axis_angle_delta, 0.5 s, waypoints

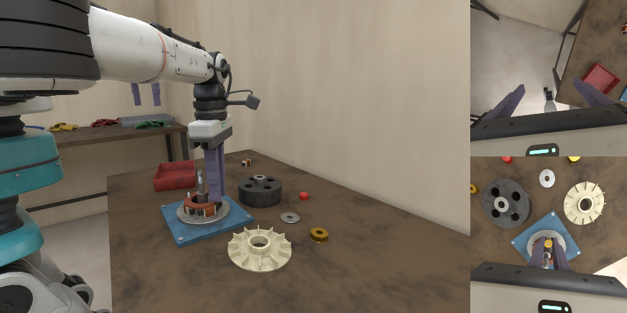R 312 -458 63, 0 0 -100, -92 -40 0, 19. L 500 80 239, 0 0 -100, 0 -100 0, 128. Base. Camera -35 -801 292, 74 61 -29, 63 -78 -5

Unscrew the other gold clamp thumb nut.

right position: 0.2 0.2 0.0; rotation: 0.00 0.00 1.00 44.6; gripper: 3.4
left position: 0.0 -0.1 0.0
base: 0.0 0.0 0.0
